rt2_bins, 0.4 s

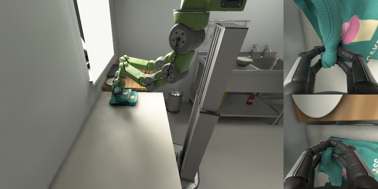R 622 -187 101, 33 9 -94, -91 -25 -34, 0, tips 18 -5 147, 18 4 148, -18 7 144, -18 -13 146. L 564 -37 101, 33 9 -94, -91 -25 -34, 10, tips 19 12 144, 18 -14 144, -18 -6 143, -18 11 144. Base. Camera 97 839 711, 23 -82 -53, -96 -27 1

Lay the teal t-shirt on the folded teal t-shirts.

0 135 130 129 132 114 128 255 128 128 128 128 128 128 128 128 128 128 128 128 134 130 129 133 114 128 255 128 128 128 128 128 128 128 128 128 128 128 128 128 128 128
